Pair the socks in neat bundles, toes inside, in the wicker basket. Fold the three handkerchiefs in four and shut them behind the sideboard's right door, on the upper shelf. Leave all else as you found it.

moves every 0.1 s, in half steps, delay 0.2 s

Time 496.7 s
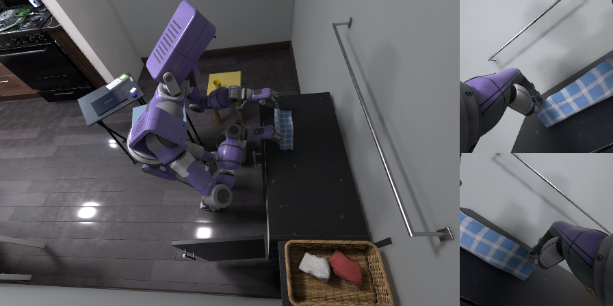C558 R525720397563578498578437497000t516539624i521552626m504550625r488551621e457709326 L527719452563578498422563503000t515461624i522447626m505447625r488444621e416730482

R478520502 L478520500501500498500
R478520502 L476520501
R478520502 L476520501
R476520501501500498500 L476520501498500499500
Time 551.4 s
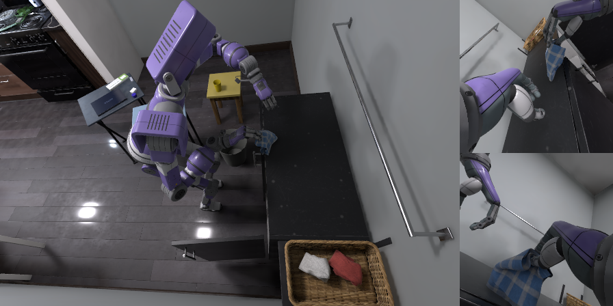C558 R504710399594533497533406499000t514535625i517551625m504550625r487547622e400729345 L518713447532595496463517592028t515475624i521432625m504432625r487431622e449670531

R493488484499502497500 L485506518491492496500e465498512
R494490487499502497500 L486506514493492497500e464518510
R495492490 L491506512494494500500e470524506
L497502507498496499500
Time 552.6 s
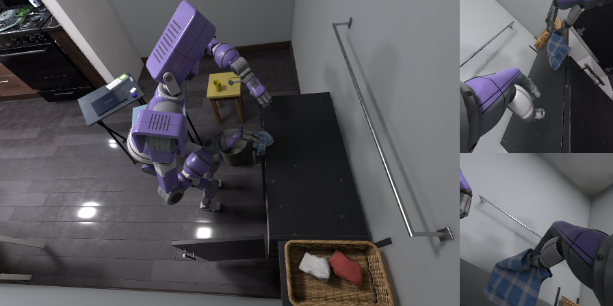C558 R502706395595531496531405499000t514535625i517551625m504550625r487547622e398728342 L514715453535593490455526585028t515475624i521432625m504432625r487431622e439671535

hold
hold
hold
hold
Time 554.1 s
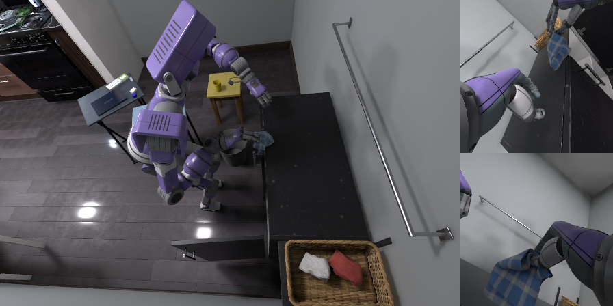C558 R501706392595531496531405499000t514535625i517551625m504550625r487547622e397727339 L512715454537592489453529583028t515475624i521432625m504432625r487431622e435674535

R489506461 L482510523489488496500e440528500
R486506458 L479510526489486496500e436524499
R486506458 L479510526489486496500e434530494
R487506456 L479510526489486496500e429542485
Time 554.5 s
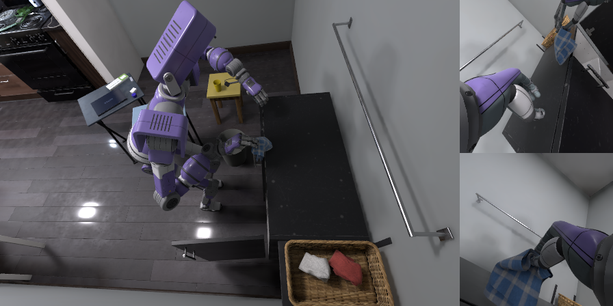C558 R500707385595531497531405499000t514535625i517551625m504550625r487547622e395722330 L509716458540591485447536577028t515475624i521432625m504432625r487431622e423680535

R485504456 L478510528488486498500e423550477
R485506456 L477510527488484498500e422550470
R486506454 L477512527489484496500e422546463
R488506454 L478510528489486496500e427540461
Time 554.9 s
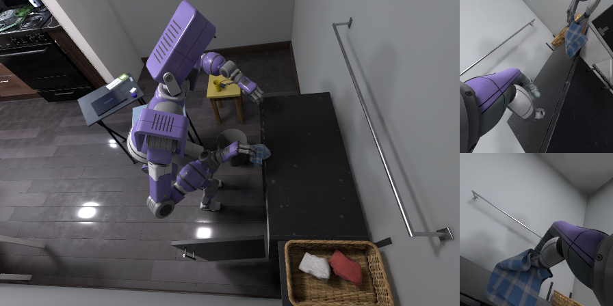C558 R497708375595531497531405499000t514535625i517551625m504550625r487547622e392715320 L504718463544588481440544567028t515475624i521432625m504432625r487431622e406690530

R488506454 L478510528488486498500e430534458
R485506456 L477510525486486497500e437520463
R485506456 L478510524487486495500e444504474
R485506456 L479512526489484496500e448492480
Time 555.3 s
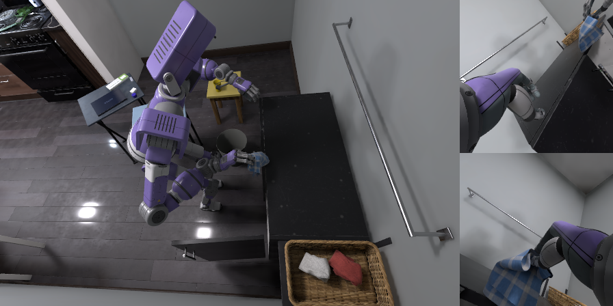C558 R493710364595531497531405499000t514535625i517551625m504550625r487547622e390706311 L499720470550584478435553554028t515475624i521432625m504432625r487431622e391696521

R487506456 L479510526489484496500e453484484
R488506454 L477510527486486497500e456480487
R486506454 L477510527486486497500e461476491
R485506456 L479510526489486496500e463482486
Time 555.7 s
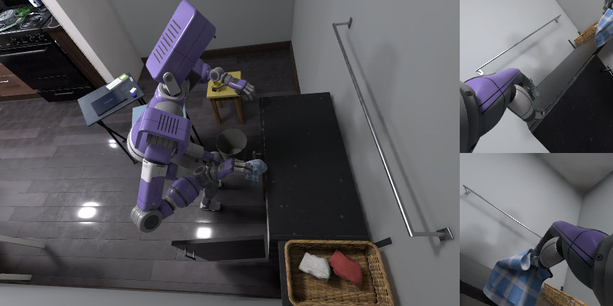C558 R491711356595531497531405499000t514535625i517551625m504550625r487547622e390695303 L495722474555580477432559543028t515475624i521432625m504432625r487431622e381693517

R487506456 L479510526489484496500e459500467
R491504469 L484508519492488499500
L493504508496496499500
hold
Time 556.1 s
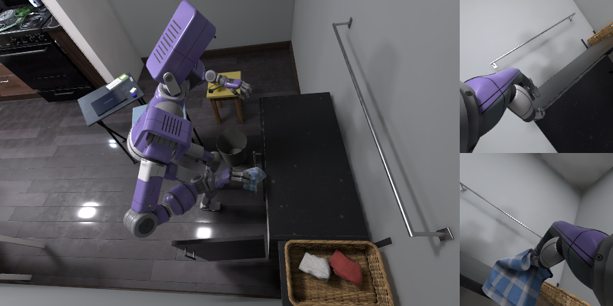C558 R488712346595531497531405499000t514535625i517551625m504550625r487547622e392686297 L490724480559577476429564529028t515475624i521432625m504432625r487431622e373692512

hold
hold
hold
hold
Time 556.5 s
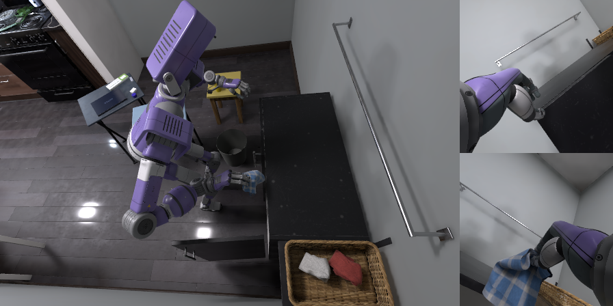C558 R488712345595531496531405499000t514535625i517551625m504550625r487547622e391686297 L489724481560576475430565529028t515475624i521432625m504432625r487431622e372693510

hold
hold
hold
hold
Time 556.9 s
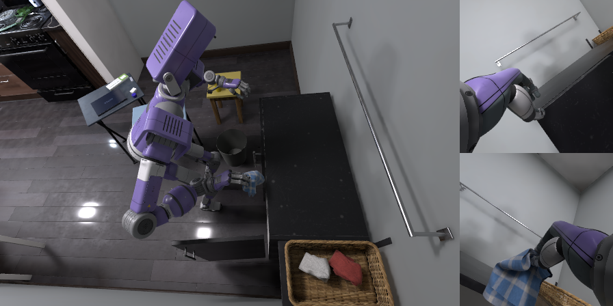C558 R488712345595531496531405499000t514535625i517551625m504550625r487547622e391686297 L489724480560576475430565529028t515475624i521432625m504432625r487431622e372693510

hold
hold
hold
hold
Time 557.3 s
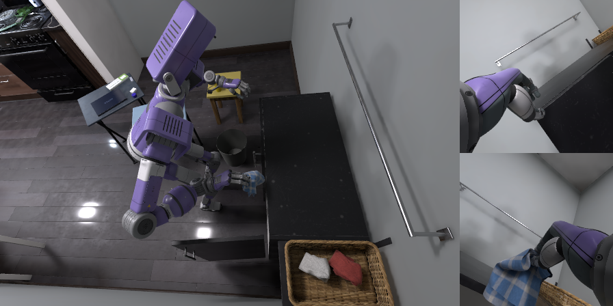C558 R488712345595531496531405499000t514535625i517551625m504550625r487547622e391686297 L489725480560576475429565529028t515475624i521432625m504432625r487431622e372693510

hold
hold
hold
hold
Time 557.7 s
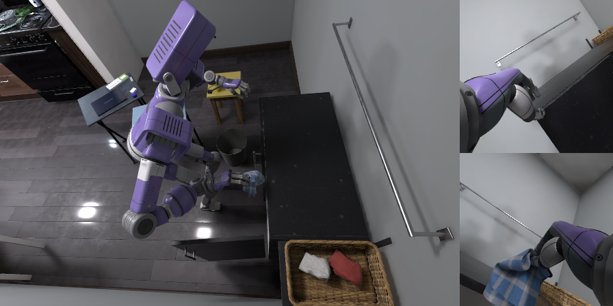C558 R488712345595531496531405499000t514535625i517551625m504550625r487547622e391686297 L489725480560576475429565529028t515475624i521432625m504432625r487431622e372693510

hold
hold
hold
Re490504505
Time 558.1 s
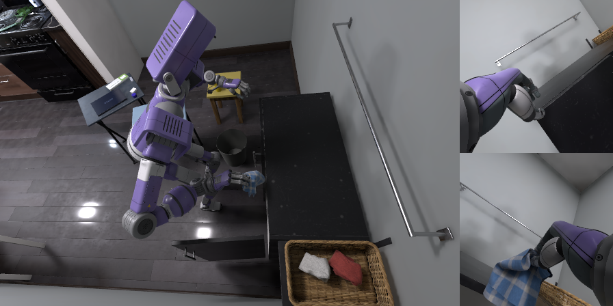C558 R488712345595531496531405499000t514535625i517551625m504550625r487547622e391686297 L489724480560576475430565529028t515475624i521432625m504432625r487431622e372693510

Re462518526
Re436532548
Re429538562 L500500500
Re433538568
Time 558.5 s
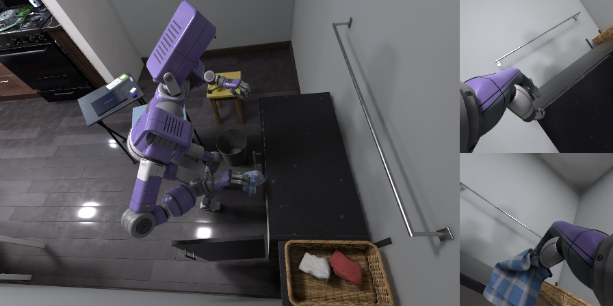C558 R488712345595531496531405499000t514535625i517551625m504550625r487547622e384690302 L489724480560576475430565529028t515475624i521432625m504432625r487431622e372693510

Re442538572
Re450538575
Re458534576
Re467532575
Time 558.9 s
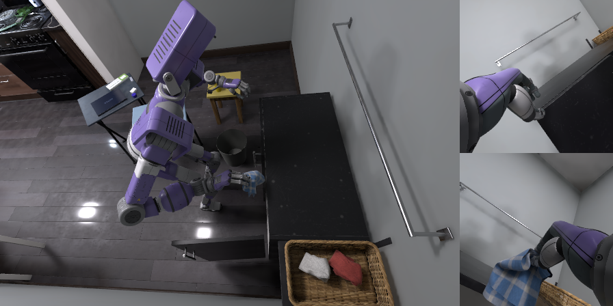C558 R488712345595531496531405499000t514535625i517551625m504550625r487547622e370698318 L490725480560576475429565529028t515475624i521432625m504432625r487431622e372693510

Re474530573
Re481526566
Re487522561
Re493516547
